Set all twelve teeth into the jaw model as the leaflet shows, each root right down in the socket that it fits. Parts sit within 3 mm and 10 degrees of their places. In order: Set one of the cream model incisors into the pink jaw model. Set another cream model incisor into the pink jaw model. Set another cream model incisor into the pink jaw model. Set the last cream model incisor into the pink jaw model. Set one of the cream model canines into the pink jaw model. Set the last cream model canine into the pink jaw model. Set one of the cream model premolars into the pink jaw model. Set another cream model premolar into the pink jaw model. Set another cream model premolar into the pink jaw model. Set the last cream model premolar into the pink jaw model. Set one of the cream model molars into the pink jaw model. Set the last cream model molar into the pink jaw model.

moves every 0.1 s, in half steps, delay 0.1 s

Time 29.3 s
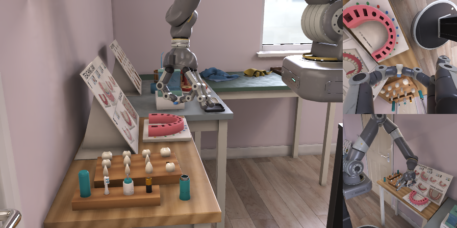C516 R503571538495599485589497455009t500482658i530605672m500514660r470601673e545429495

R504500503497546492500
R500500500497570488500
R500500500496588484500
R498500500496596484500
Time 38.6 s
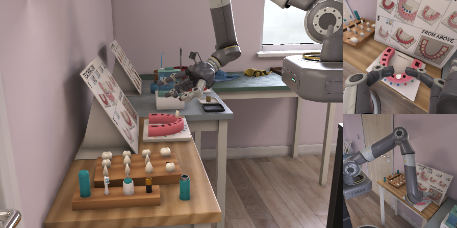C516 R503576569429559462451498587025t500475658i530625656m500523660r470622659e536455543

R496496497517504474500
R498498496513504478500
R498498500510502485500e486492449
hold
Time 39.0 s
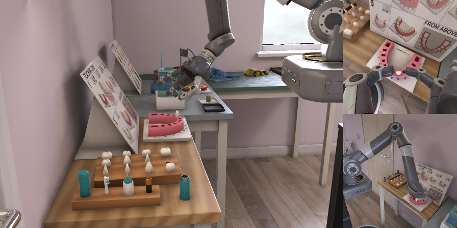C516 R502575569440575471453496588025t500475658i530625657m500523660r470622659e532449527

R498500500502500498500
hold
R500500498
hold
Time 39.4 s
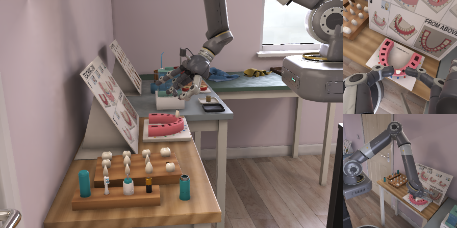C516 R502575569441576473453496588025t500475658i530625657m500523660r470622659e531449524

hold
hold
Rt500493507m500508507
Rt500475518m500529518
Rt500449520m500552519
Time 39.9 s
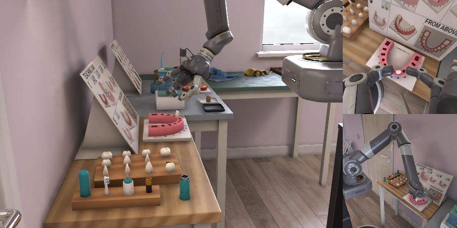C516 R502575569441576473453496588033t500471662i530625657m500527665r470622659e531449523

Rt500446512m500557509
Rt500457501
Rt500476496m500518497
hold
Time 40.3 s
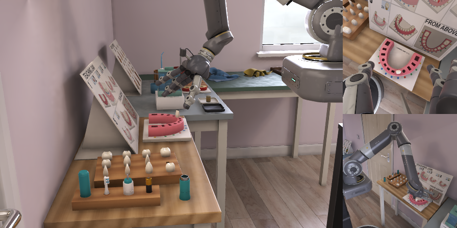C516 R502576569441576472453496588150t500414678i530625657m500587679r470622659e531449523

hold
R497500490t500502499m500497500r500502498
R491500475500504498500t500511499m500489499
R480500452502508498500m500489499
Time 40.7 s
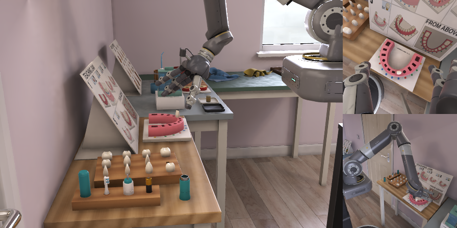C516 R502576568441576473454496589152t500411677i530625657m500587679r470622659e531449523

R469498431502512500500t500510499m500490499e500478436
R464500416500514500500t500508500m500489500e502474421
R460500406500516498500t500507500m500488500e512470414
R458500402502518498500t500506500m500488500e521468409
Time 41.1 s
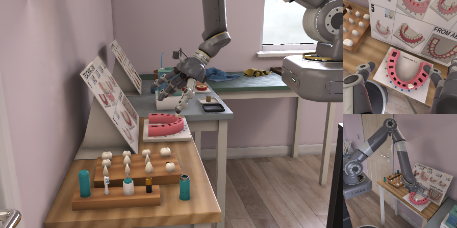C516 R495576552440577479463496593125t500423676i530625657m500572678r470621660e531444510

R458498400502520500500t500507499m500488500e525470406
R457500398502522498500t500507499m500488500e529474408
R458500400502524498500t500508499m500488500e535476407
R458498402502526498500t500508500m500488500e539482409
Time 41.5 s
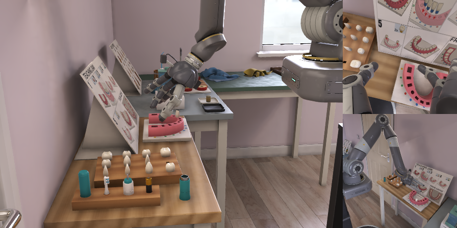C516 R485576530439578489478496597103t500431676i530625657m500557678r470621660e536438490

R458498400502526498500t500509500m500488500e541488408
R457500398502528498500t500510500m500488500e543494408
R457500398500532498500t500510500m500488500e545500408
R458498402500534498500t500510500m500488500e545508408
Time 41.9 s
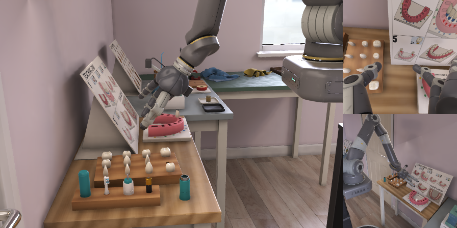C516 R476576509439579503499496600079t500441676i530625657m500543678r470621660e545435470

R458498406502534498500t500509500m500488500
R459500412502536498500t500512500m500488500
R462500418502536498500t500512500m500488500
R467500425502536496500t500512500m500495500
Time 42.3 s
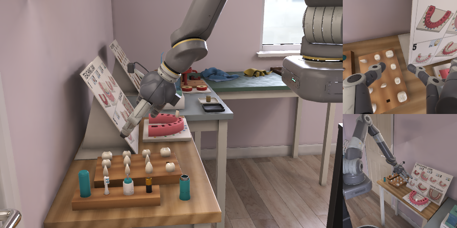C516 R467576489444581519526496596053t500452676i530625657m500528678r470621660e554437452

R470498435500536496500t500512500m500496500
R473498443500536498500t500512500m500498500
R473500447500536498500t500512500
R476500451500536498500t500505500e499542460
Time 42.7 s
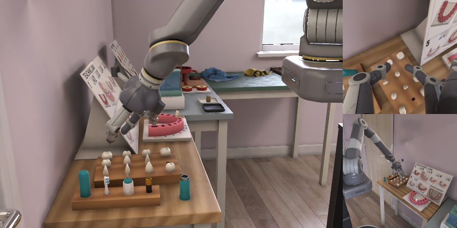C516 R461575475454582533552495585034t500466676i530625657m500523678r470621660e559445437

R479500456500534496500t500505498i500497503m500489496r500502498
R482500464500534496500t500503500i500499500m500499500r500503497
R484500468498536498500t500504500m500502501
R484500472498536498500i500501499
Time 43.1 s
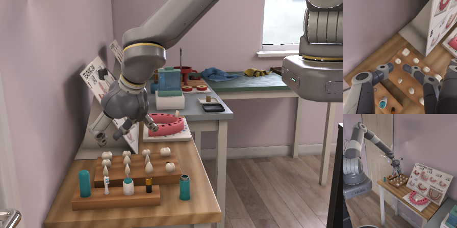C516 R457575466466584543573494568023t500472675i530623659m500518677r470621661e557454430

R485500476498536498500t500503500i500503497m500496499
R485500480498536498500t500510497i500501499m500483494r500500499
R488500483498536498500t500501500i500505496m500501500r500505496
R490506487498536498500i500505496m500507502r500505496e473550493
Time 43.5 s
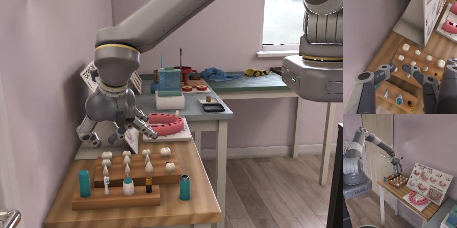C516 R454575461480585549589494545011t500478674i530620661m500512675r470619662e553464427

R493516491496534498500r500505496e471554493
R495530491496532498500t500498501r500504497e468556498
R494538497498528498500e470558500
R496534500498518498500e480548498
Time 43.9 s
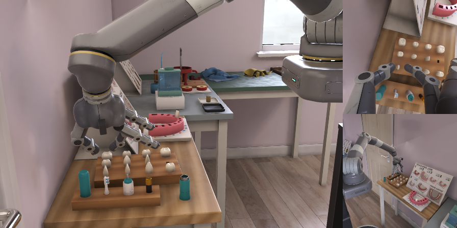C516 R453580458494586551598494521023t500476675i530625657m500522678r470623658e547475426

R498520500498510500500e491532495
R500508500
hold
R500500500500500500500
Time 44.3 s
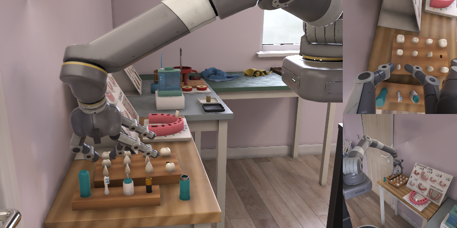C516 R453584458498586550599494514023t500475676i530625657m500522678r470625657e544483425

hold
hold
R500510502t500503500m500498500
R500522502t500505499i500498502m500492498r500498502
R500530500t500503500i500499500m500498500r500501500e497526494
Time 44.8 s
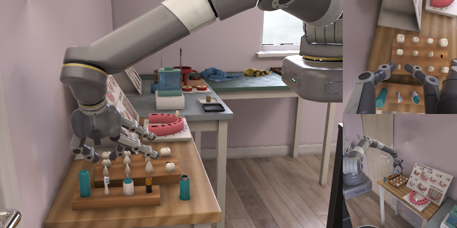C516 R453586458498586551599494514021t500476676i530625657m500521678r470625657e544484425

R500530500t500506498i500498501m500491497r500498502e501534490
R500526500t500500501i500501499m500502501r500500499e501528492
R500520500t500499501i500503497e498518496
R500514500i500503497r500504497
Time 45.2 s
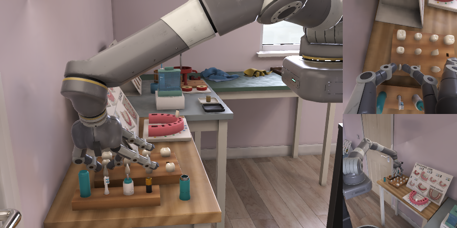C516 R453592458498586551599494514013t500480675i530620661m500516677r470621660e543490423

R500510500i500505496r500503497
R500504500r500504496
Ri500505496
Ri500504497
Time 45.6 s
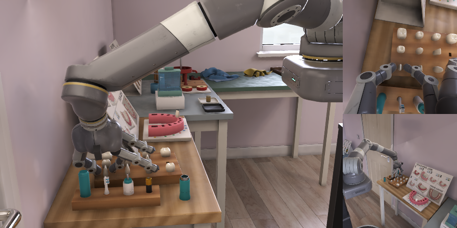C516 R453593458498586551599494514017t500479676i530623659m500519678r470624657e543491423

Rt500499500i500502498
Rt500504500m500496500
Rt500505500m500495500
Rt500505500i500501499m500495500
Rt500505500m500495500
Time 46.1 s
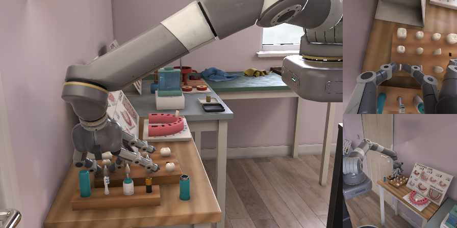C516 R453593458498586551599494514012t500481676i530623659m500516678r470625657e543491423

Rt500505500m500495500
Rt500501499m500498499
Rt500504498i500500499m500494497r500496503
Rt500505497i500495504m500492496r500493506
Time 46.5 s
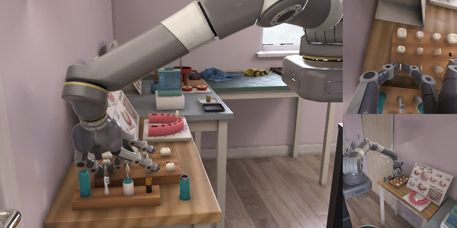C516 R453593458498586551599494514007t500484676i530623659m500514679r470625657e543491423

Rt500506498i500493506m500491497r500493506
Ri500494505m500492497r500492506
Ri500496503r500492506
Rr500492505
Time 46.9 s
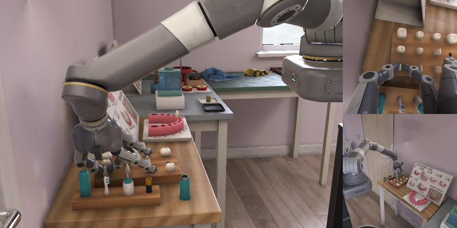C516 R453593458498586551599494514005t500484676i530614666m500513678r470617663e543491423

Ri500497502r500492505
R500494500r500492505
R500488500r500493504
R502482502i500498501r500493504
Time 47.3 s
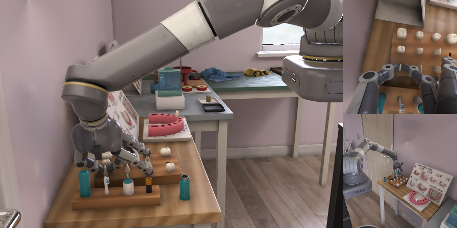C516 R453593458498586551599494514005t500485676i530610669m500513678r470607669e543491423

R502478504i500498501r500493504
R505470509i500497502
R511466521500502498500i500496502
R521464542500504498500
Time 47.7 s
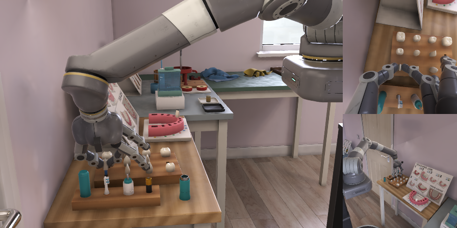C516 R453588459498586551599494514005t500485676i530608670m500513678r470599674e544487423

R532464563500506500500
R540466578500506500500i500496502
R545470587500508500500
R545476589500508500500i500495502m500491497r500499501
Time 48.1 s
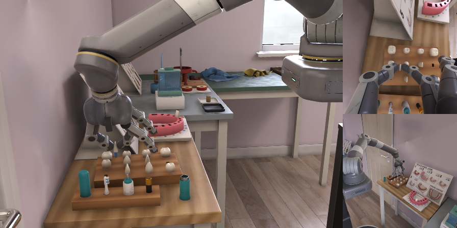C516 R460580472500587550599494510005t500485676i530604672m500513678r470598675e548478424

R545482589502508500500i500495502r500498501
R547488589502508498500i500495502r500497501
R547494591502508498500
R545496591500508500500
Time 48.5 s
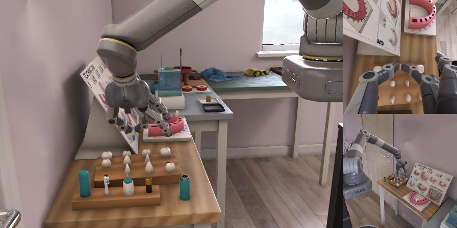C516 R470576492503587550600494505005t500484676i530597675m500513678r470596676e549469427

R545498591500508500500
R547498591502508500500e485476528
R547500591502508500500
R545500589500508500500
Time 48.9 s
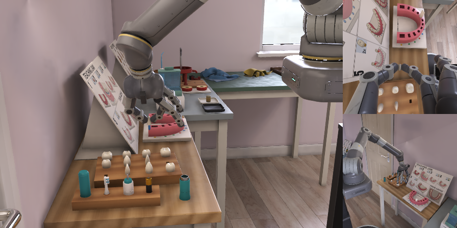C516 R480576512506586550600494499005t500484676i530596676m500513678r470595676e546463432

R545498589500508500500
R547498589500508500500
R547500589502508500500
R547500591502508500500
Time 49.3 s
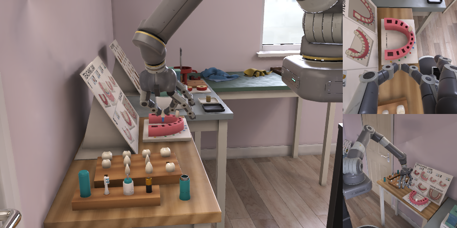C516 R491576531509587549600494493005t500484676i530596676m500513678r470595676e541459440

R545500587500508500500
R542500580500506500500
R537498570500506500500e478484549
R524498547e486488538
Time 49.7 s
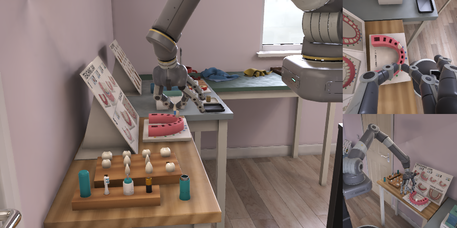C516 R501576551512587549599494487005t500484676i530596676m500513678r470595676e535456451

R516500528e492496521
R508500513e497500506
Re498500500
hold
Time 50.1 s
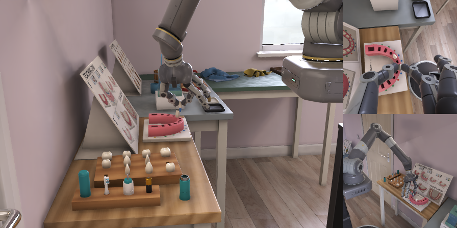C516 R504576558512587548599494486005t500484676i530596676m500513678r470595676e533454457

hold
R498510498
R498520498
R500526500
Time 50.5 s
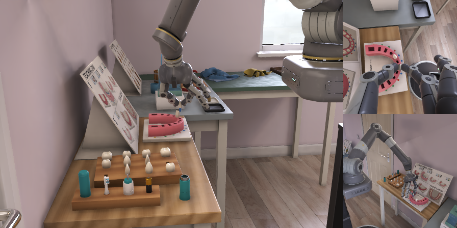C516 R504577558512587549599494486005t500484676i530596676m500513678r470595676e533455457

R500528500
R500524500
R502518500
R502514500
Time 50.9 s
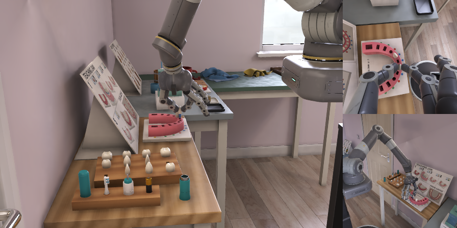C516 R504583558513586549599494486005t500484676i530596676m500513678r470595676e530458457

R500512500
R500512500
R500512500
R500514500
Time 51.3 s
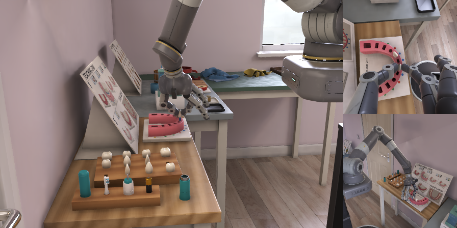C516 R504586558512586549599494486005t500484676i530596676m500513678r470595676e528460458

R500514500
R500510500
R500506500
R500504500
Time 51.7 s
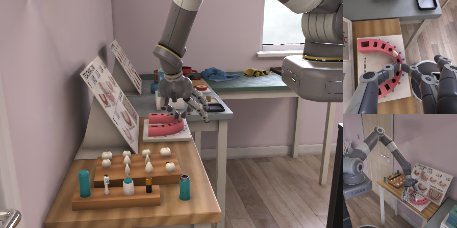C516 R504588558512586549599494486005t500484676i530596676m500513678r470595676e527462458

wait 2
Rt500503499m500496498
Rt500499500m500499500
Rt500498500m500501500
Rt500497500m500503500
Rt500496500m500504500
Rt500495500i500508496m500506500r500508496
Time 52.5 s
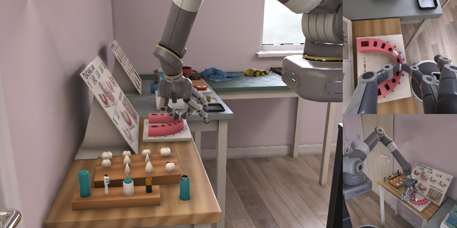C516 R504589558512586549599494486010t500482676i530596676m500515678r470595676e527462459

Ri500516491m500504500r500516491
Rt500498500i500517490r500517490
Ri500516490r500516490
Ri500512491r500512492
